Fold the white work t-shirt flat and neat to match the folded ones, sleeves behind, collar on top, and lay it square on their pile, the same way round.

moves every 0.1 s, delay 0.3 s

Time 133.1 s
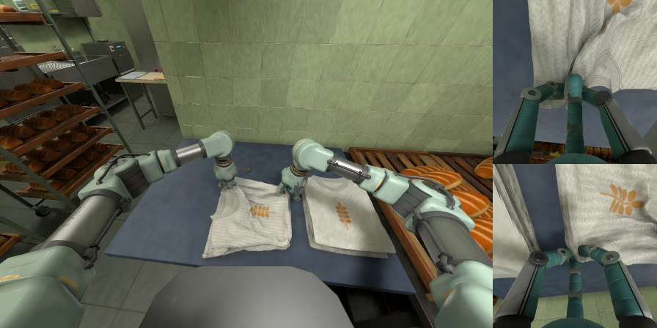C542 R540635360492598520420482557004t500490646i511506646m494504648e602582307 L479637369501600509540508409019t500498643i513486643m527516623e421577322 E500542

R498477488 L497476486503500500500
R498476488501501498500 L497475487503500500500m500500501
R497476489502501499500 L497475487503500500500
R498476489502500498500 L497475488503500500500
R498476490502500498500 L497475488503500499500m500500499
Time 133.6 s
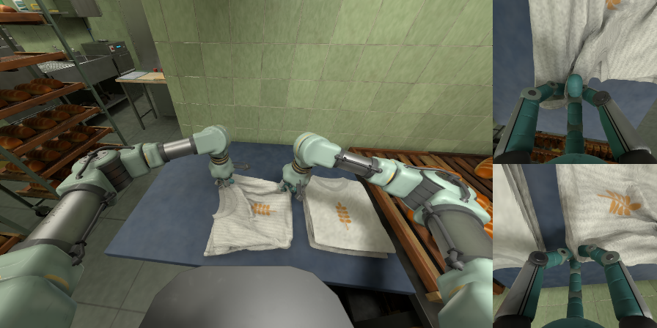C542 R539625355494597524420482557004t500490646i511506646m494504648e604575308 L477627363501599514540512409018t500498643i513487643m527516622e414570322 E500542

R498475490e499485504 L498474489503500499500e494488498
R498475490502500499500 L498475489503499500500
R498476490502500499500 L499475489503500500500m500500501
R498476490502500498500 L498475490503500500500
R498477490 L498475490503500499500
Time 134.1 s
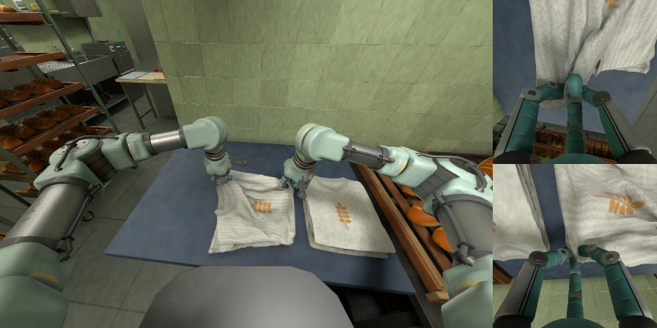C542 R538614351497596526420482557004t500490646i511506646m494504648e605567310 L476616358502598519540517410019t500498643i513486643m527516623e409562321 E500542

R498477491501500498500 L498476490503500499500
R498477491501501498500 L498477490503500500500m500500499
R498478491502501498500 L499477491503500500500i470523476
R499479492 L499477491503500500500
R499479492502500499500 L499478492503500500500m500500501
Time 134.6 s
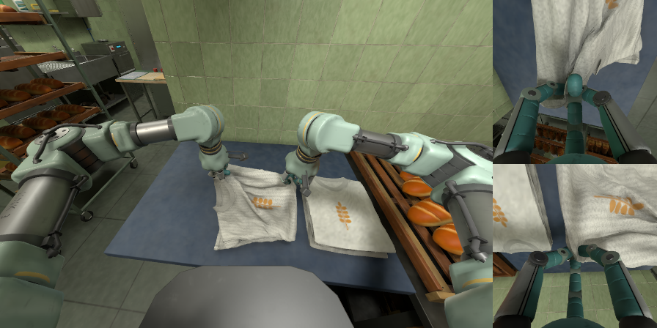C542 R538603347499596529419482556004t500490646i511506646m494504648e605555311 L476604354503597525540521411018t500498643i513487643m527516623e406552320 E500542

R499479492 L498479492503500500500e498490498
R499480493501500499500 L498480493503499500500
R499482493501500499500 L498480492503500499500m500500499
R499483493501500498500 L499481493503500499500
R499483493e496490501 L499482493
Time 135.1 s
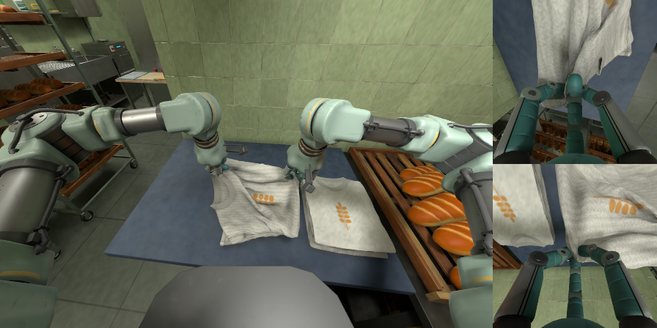C542 R537593343501595532419482556004t500490646i511506646m494504648e604546311 L475594350503596529540526412018t500498643i513487644m527516623e405545319 E500542

R499484494501500499500e498491500 L500483494502500500500
R499486495501500499500e498492500 L500485495502500500500m499500501
R500490496 L500490496i470524475
hold
hold
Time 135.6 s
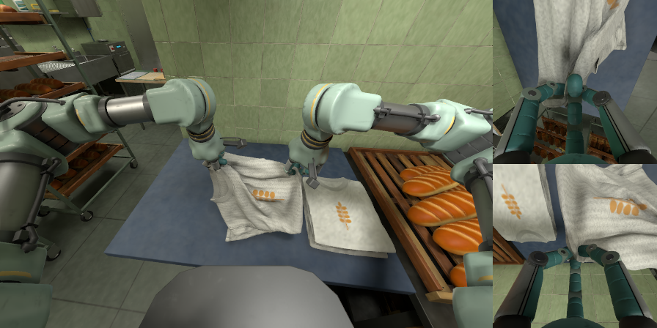C542 R537587341503594533419483556004t500490646i511506646m494504648e604541310 L475587348504595532541528413019t500497643i513486644m527516622e404540317 E500542

hold
hold
hold
hold
R500499499501500500500
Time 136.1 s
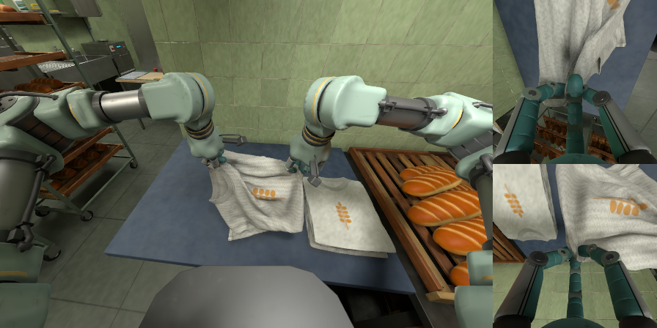C542 R537584341504594534419483556004t500490646i511506646m494504648e603539310 L475585347504594534541529413018t500498643i513487644m527516623e404538317 E500542

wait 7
Lt500480483
hold
hold
hold
hold
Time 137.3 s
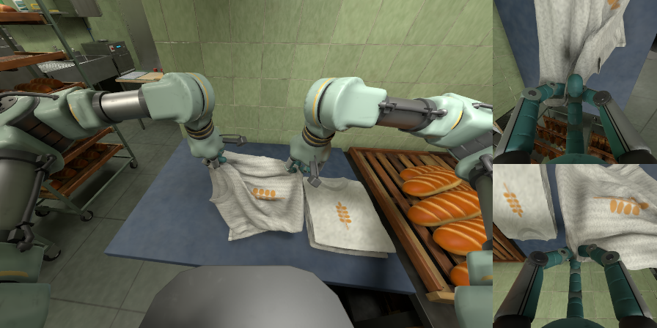C542 R537584341503594534419483556004t500490646i511506646m494504648e603539310 L475585347504594534540529413019t500498643i513486644m527516623e404538317 E500542

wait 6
R500494497 L499494498501500500500
R500490496501501500500 L499490496502501500500
R500487495502501500500 L499486495
R499486495502501500500 L499485494502502501500
R499485494502501500500 L498484495502502501500
R499484494502501500500 L498484495503503501500
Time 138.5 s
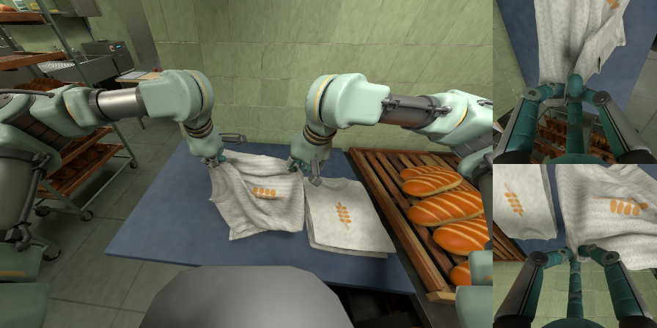C542 R537583340504594535419482556004t500490646i511506646m494504648e603538310 L475583347504594535540530413019t500497643i513486644m527516623e404537316 E500542

R499483494502501500500 L498484495
R499482495502501500500 L499483494502502501500
R499481494502502500500 L499481494502502501500
R499481494502502500500 L499481494503503501500
R499481493503502501500 L499480494503503501500e499494498
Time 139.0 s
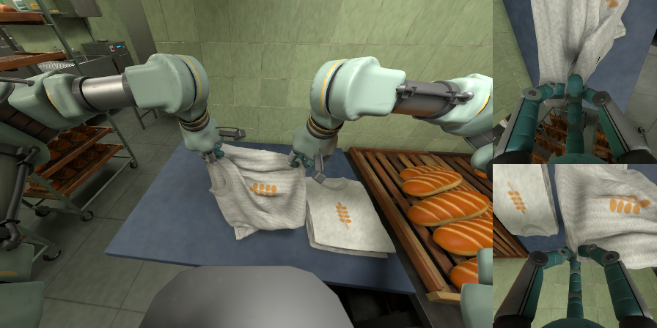C542 R537575338504592538420480557004t500490646i511506646m494504648e603530308 L474575345504592538536534413018t500498643i513486644m527516623e403530314 E500542

R499480493e499491497 L498480494503503501500e499494497
R499480494503501500500 L498480494503503501500
R499479495503501500500 L498480494503503501500
R499479494503502500500 L499479494503503501500
R499478493503502501500 L499478494503503501500
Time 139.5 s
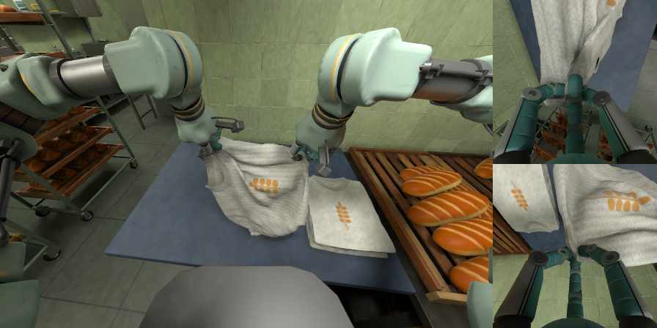C542 R536567336504591541422477558004t500490646i511506646m494504648e603524305 L474567343504591542531538413019t500498643i513486644m527516623e402525312 E500542

R499478493 L499478493503503501500
R499478494503501500500 L499478494503503501500
R499478494503502500500 L499478494503502501500
R499479494503502500500 L499478494503502501500
R499479494503502501500 L499478494503503501500e501491496
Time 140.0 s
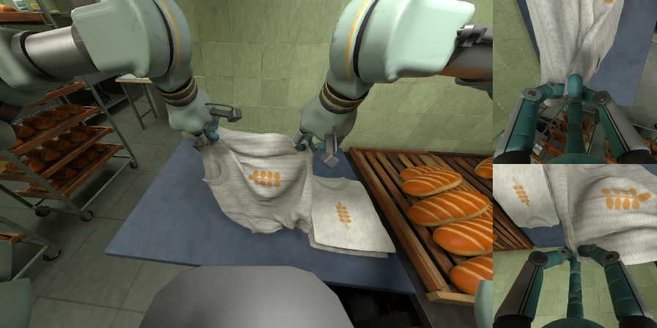C542 R536557334505589545423474559004t500490646i511506646m494504648e602516302 L473557341505589546526543414019t500497643i513485644m527516623e402519309 E500542

R499478495503502501500 L499479494503503501500e501493497
R499478495503502501500 L499479495503503502500
R499479494 L499479495
R499480494502501500500e497492496 L499479495502502501500
R499479495503501500500 L499480494503502501500
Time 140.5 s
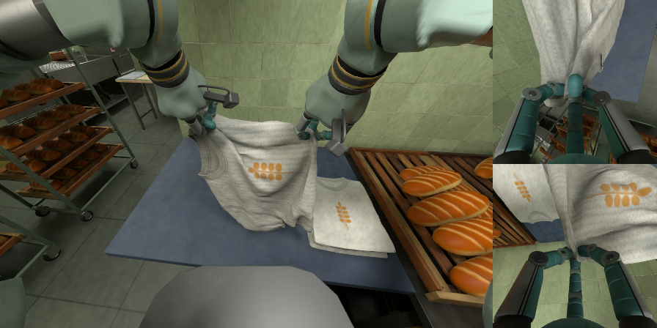C542 R536548332505587550426470560004t500490646i511506646m494504648e601509298 L473548339505587549522547415019t500498643i512486644m527516623e402513306 E500542

R499480495503502501500 L499480495503503501500
R499480495503502501500 L499480495503503501500
R500481495 L499481495503502501500
R500482496502501500500 L499482495503502501500
R499483496502501500500 L499482496
